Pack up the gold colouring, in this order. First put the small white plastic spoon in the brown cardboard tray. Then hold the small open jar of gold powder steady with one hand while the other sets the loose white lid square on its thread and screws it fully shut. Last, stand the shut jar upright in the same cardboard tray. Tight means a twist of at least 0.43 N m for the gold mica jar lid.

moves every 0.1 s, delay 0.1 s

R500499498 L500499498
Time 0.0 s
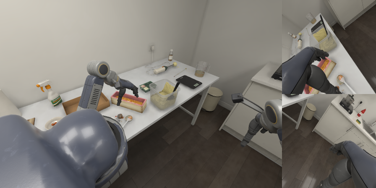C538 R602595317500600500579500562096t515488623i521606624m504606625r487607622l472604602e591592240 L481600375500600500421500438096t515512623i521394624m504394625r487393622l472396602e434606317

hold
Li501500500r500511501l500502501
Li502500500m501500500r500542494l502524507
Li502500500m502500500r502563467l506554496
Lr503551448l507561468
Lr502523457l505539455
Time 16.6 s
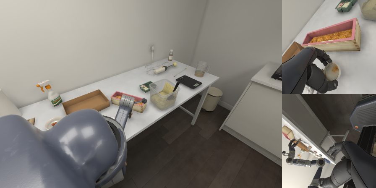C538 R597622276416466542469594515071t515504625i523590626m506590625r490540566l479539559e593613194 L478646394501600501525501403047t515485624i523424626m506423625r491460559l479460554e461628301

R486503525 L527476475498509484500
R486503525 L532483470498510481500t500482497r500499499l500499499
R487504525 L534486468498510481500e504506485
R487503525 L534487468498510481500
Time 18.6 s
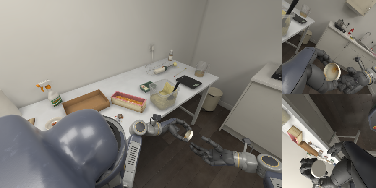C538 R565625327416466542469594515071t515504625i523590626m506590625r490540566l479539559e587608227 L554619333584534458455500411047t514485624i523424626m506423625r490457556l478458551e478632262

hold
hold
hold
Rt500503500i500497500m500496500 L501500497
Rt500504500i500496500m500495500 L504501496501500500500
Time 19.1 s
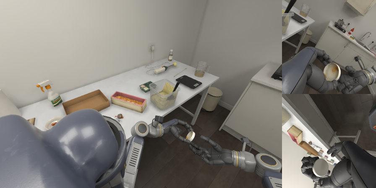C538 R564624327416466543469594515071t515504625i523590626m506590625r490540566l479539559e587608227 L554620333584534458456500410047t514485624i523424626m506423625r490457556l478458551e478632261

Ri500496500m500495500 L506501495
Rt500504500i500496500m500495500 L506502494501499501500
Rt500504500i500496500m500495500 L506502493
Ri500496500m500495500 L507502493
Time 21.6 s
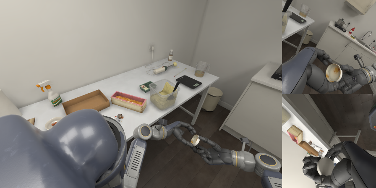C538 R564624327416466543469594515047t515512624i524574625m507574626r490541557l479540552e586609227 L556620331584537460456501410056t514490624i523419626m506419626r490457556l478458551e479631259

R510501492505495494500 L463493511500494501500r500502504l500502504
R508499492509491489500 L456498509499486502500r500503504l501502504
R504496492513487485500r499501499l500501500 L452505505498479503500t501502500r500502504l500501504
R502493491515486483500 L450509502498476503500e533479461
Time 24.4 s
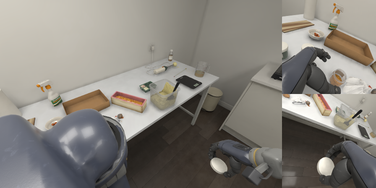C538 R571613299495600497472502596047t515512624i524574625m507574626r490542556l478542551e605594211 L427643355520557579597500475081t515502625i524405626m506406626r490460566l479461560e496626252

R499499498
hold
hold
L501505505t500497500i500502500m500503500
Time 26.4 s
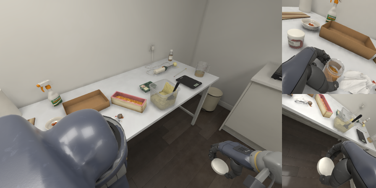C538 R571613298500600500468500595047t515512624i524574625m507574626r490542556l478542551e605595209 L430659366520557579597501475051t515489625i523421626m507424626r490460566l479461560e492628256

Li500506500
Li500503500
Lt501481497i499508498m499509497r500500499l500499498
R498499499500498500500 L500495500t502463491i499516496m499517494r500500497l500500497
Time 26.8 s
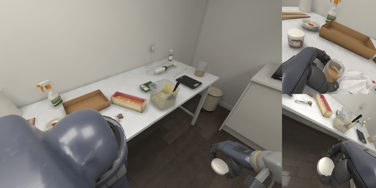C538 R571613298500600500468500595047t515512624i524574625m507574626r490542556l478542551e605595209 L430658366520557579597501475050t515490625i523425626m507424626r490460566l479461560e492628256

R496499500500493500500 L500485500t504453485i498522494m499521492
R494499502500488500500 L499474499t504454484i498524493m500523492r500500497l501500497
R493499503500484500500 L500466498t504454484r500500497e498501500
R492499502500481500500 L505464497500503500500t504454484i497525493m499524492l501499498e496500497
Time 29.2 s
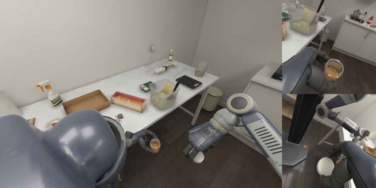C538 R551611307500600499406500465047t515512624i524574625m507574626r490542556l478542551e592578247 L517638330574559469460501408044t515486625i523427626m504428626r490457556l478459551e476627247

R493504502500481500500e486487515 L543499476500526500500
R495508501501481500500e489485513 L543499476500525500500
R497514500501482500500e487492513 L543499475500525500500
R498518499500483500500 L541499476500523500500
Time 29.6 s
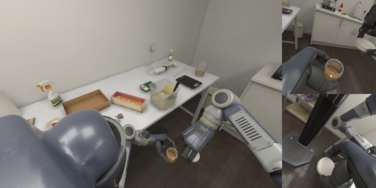C538 R549614308500600500420500440047t515512624i524574625m507574626r490542556l478542551e586572254 L536638318556559442428501431044t515486625i523427626m504428626r490457556l478459551e472631257

R499518498500485500500 L535499479500520500500
R500513498500489499500 L524499486501514500500
R500506498 L511499493501506500500
L502499497500501500500
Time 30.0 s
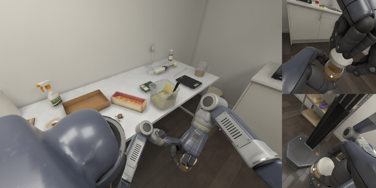C538 R549621308501600499434500425047t515512624i524574625m507574626r490542556l478542551e580573257 L549638310538560430412501453044t515486625i523427626m504428626r490457556l478459551e472633269

hold
hold
hold
hold
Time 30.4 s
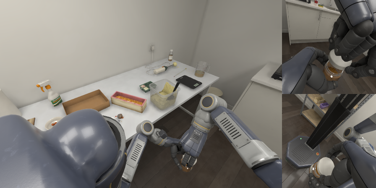C538 R549621308501600500433500425047t515512624i524574625m507574626r490542556l478542551e580573258 L549638310538560430412501453044t515486625i523427626m504428626r490457556l478459551e472633270

R498505498502500498500
R496510496504500496500
R496512495505500495500
R497510495505500495500
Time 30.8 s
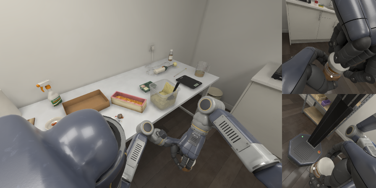C538 R548624307505600503434506425047t515512624i524574625m507574626r490542556l478542551e581574257 L549638310538560430412501453044t515486625i523427626m504428626r490457556l478459551e472633269

R498506497504500497500
R499504498
R500502499
R501500500
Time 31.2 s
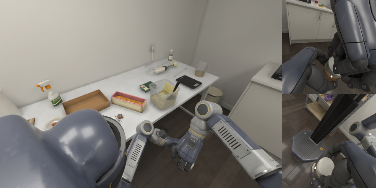C538 R547627307509599508434511426047t515512624i524574625m507574626r490542556l478542551e583576255 L549638310538560430412501453044t515486625i523427626m504428626r490457556l478459551e472633270

R502499501
R502500501499500501500
R501500501498500502500
R501501500497500503500
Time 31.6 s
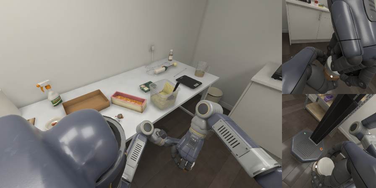C538 R548627308507600506434510426047t515512624i524574625m507574626r490542556l478542551e582576255 L549638310538560430412501453044t515486625i523427626m504428626r490457556l478459551e472633270

R500501499495500504500
R500502499495500504500
R500503498496500504500
R500503498497500503500
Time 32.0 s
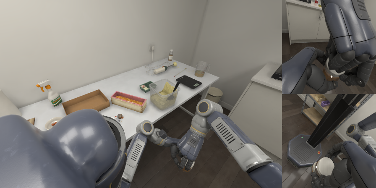C538 R548628308502600500433501425047t515512624i524574625m507574626r490542556l478542551e579576257 L549638310538560430412501453044t515487625i523427626m504428626r490457556l478459551e472633269

hold
R500500498
hold
hold
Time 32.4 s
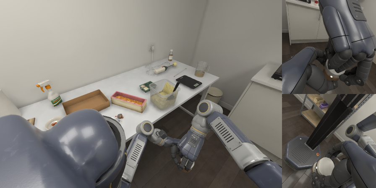C538 R548629308500600498433498425046t515512624i524573625m507574626r490542556l478542551e577577258 L549638310538560430412501453044t514487625i523427626m504428626r490457556l478459551e472633269

hold
R499500498
hold
R499500498499502500500
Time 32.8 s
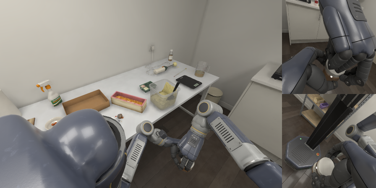C538 R548629308500600498433498425046t515512624i524573625m507574626r490542556l478542551e578577258 L549638310538560430412501453044t514487625i523427626m504428626r490457556l478459551e472633269

R499500498499513500500
R499500499500526500500e520509485
R500500499500537499500 L500499499
R500501498499545499500e532518467
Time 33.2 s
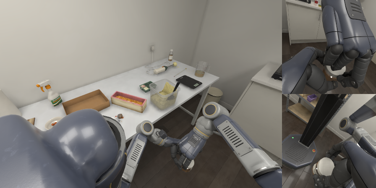C538 R548629308500600497416498446046t514512624i524573625m507574626r490542556l478542551e582579255 L549638310538560430412501453044t514487625i523427626m504428626r490457556l478459551e473633269

R500500499500548499500t504519497i498491498r500501500
R499500500500549499500
R499500500500549499500e522518461
R500500500500549499500
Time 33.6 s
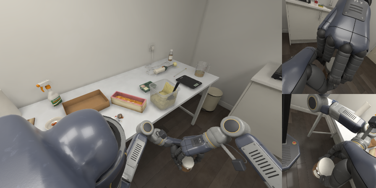C538 R547629308499600496401500515046t515512624i523573625m507574626r490543556l478542551e594587239 L549638310538560430412501453044t514487624i523427626m504428626r490457556l478459551e472633270

R501500500500549499500
R501501501499549499500
R500501501498548499500 Lt508449481i498528491m501527489
R500501500499547499500e495514491
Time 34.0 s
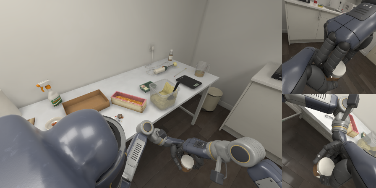C538 R548629309498600497436501577046t515512624i523573625m507574626r490543556l478542551e600593225 L549638310538559429412501453044t514487625i523427626m504428626r490457556l478459551e472633270

R500501500499548498500
R501501500498549498500
R502501500498549498500
R502501499498549498500
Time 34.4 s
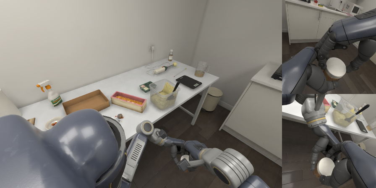C538 R548629309497600498502502600046t514512624i523573625m508574626r490543556l478542551e597599224 L549638310538559429412500453044t514488625i525428626m508428626r490457556l478459551e472633270

R505501499499545499500e482500528
R506501499498538499500t507520498i499492499m496490497e485495526 Lt509446481i496524493
R506501499498524499500e489496517
hold
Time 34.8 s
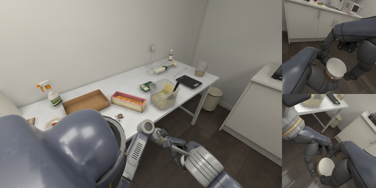C538 R549629309498600500556502583047t516512624i523573625m507574626r490543556l478542551e590600234 L549638310537559428411499454044t515488625i524429626m507429626r490457556l478459551e473633271

Lt507447480i497526491
Rt501519498i499491498
Rt500515499i499493499m500492498
R499500499t500506499i500497499m500497499
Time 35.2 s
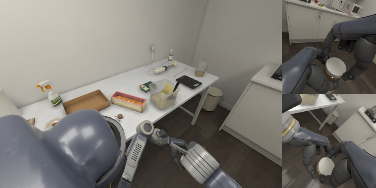C538 R549629309498600499559502581046t517512624i523573626m506574625r490543556l478542551e589600236 L549638310538560429412500453044t517488625i523428626m507429626r490457556l478459551e472633270

R499499499t501500500i500501500m500501500
R499497499t501498500i500502500m500502500
R499494499500499500500t501497500i500504500m500503500
R499492499500487501500t500496500i500505500m500504500
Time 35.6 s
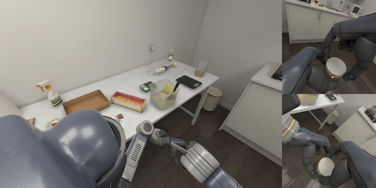C538 R549628309498600498559503581051t517510624i523575626m506576626r490543556l478542551e589599236 L549638310538560430412501453044t518488625i523428626m507429626r490457556l478459551e473633270

R499492499500473501500t499495500i500512500m500511500r500500503l500500502
R500495499501461501500t498499500i500509500r500500504l501498505e522495475 Lt503447481m498524490
R499498498501452501500t498501500i500505500m500506500r500498504l501497504e523493472
R498499498501450502500r500496505l501498505
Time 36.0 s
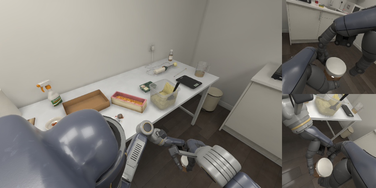C538 R549626309498600497517503598063t516506624i523586626m505583625r490543560l478541554e594598230 L549638311539560430412501452044t519488625i523428626m506430626r490457556l478459551e473633270

R497500499501451502500m501505500r500497504l500500503
R497500499501452502500t499501500m502505500l500500503 Lt501447481
R498500499501452502500m501505500r500500502
R499500499501451502500m501504500
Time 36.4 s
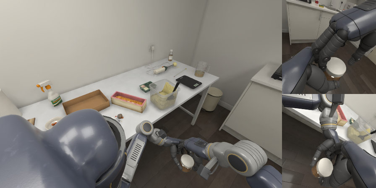C538 R548626309498600497447502585063t515508624i523586626m506586625r490539564l478540558e600595224 L549638310539559430412501452044t518488625i523428626m505430626r490457556l478459551e472633270

R499500498501448502500i501500500m500501500r500501501l501500501
R498500497501447502500m500499500r500501501
R494501495500446502500m502501500
R494502495501445501500e477478544
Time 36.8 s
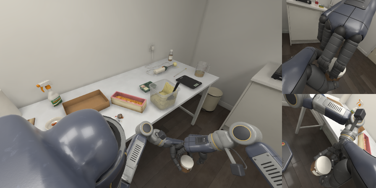C538 R549626309498600497403498525060t515508624i524585626m505581625r490540566l479539560e597590233 L548638310540560430412502452044t517488625i523428626m505429626r490457556l478459551e472633268

R497504497501446501500m502505500e472475544
R500504498501451501500m501500500e469477539
R500504498501458501500m500499500 Lt502447481
R500502497500471500500
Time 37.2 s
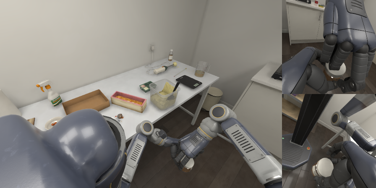C538 R548628308498600496413496450063t515508624i524585626m507586625r490540566l479539560e586581251 L549638310539560430412501452044t517488625i523428626m505429626r490457556l478459551e472633269

R500500497500487500500
hold
hold
hold
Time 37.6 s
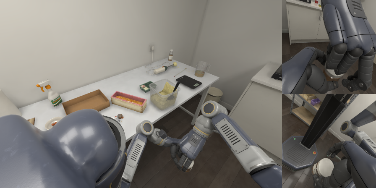C538 R548628308498600496424496435062t516508624i524585626m506585625r490540566l479539560e580578256 L549638310538560430412501452044t515488625i523428626m505429626r490457556l478459551e472633269

hold
R498502499500500498500t499504500i500497500m500496500
R496503500500500497500t499505500i500496500m500495500
R497503499i500496500m500495500
